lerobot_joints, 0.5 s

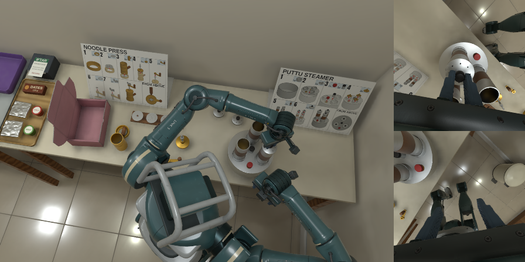R joints 128 51 -94 131 -55 93 -94, 281 -162 301, -1 1 -100, -9 -100 -1, 67. L joints 118 1 -101 72 -60 89 133, 453 -59 297, 0 -1 -100, -91 42 0, 18. Torso joints 397. Base. Camera -25 -127 1395, 27 27 -93, 70 -71 0
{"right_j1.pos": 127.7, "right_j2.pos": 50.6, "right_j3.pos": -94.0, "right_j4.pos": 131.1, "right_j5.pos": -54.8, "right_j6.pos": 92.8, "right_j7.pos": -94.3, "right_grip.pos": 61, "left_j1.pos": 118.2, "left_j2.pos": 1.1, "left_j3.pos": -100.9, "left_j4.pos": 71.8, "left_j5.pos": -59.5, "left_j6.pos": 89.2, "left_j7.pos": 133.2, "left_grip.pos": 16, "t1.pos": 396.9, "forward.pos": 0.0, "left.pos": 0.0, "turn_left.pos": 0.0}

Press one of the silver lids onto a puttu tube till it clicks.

{"right_j1.pos": 127.7, "right_j2.pos": 50.6, "right_j3.pos": -94.0, "right_j4.pos": 131.1, "right_j5.pos": -54.8, "right_j6.pos": 92.8, "right_j7.pos": -94.3, "right_grip.pos": 61, "left_j1.pos": 117.4, "left_j2.pos": 1.3, "left_j3.pos": -101.6, "left_j4.pos": 72.9, "left_j5.pos": -60.2, "left_j6.pos": 87.9, "left_j7.pos": 133.8, "left_grip.pos": 0, "t1.pos": 396.9, "forward.pos": -0.2, "left.pos": 0.1, "turn_left.pos": 0.0}
